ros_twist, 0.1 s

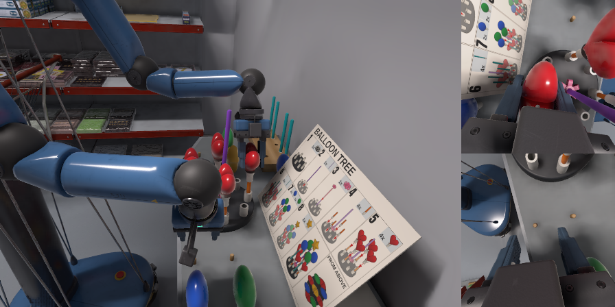R 527 -140 140, -10 37 -92, 97 26 0, 58. L 613 112 174, 14 -40 -91, -95 -33 0, 44. Base. Camera 644 -562 622, -12 84 -53, 98 17 6

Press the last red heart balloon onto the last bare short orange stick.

right_twist: {linear: {x: 0.000, y: 0.000, z: 0.000}, angular: {x: 0.00, y: 0.00, z: 0.00}}
right_gripper: {position: 0.058}
left_twist: {linear: {x: 0.007, y: -0.002, z: -0.038}, angular: {x: 0.00, y: 0.00, z: 0.00}}
left_gripper: {position: 0.037}
cmd_vel: {linear: {x: 0.000, y: 0.000}, angular: {z: 0.00}}
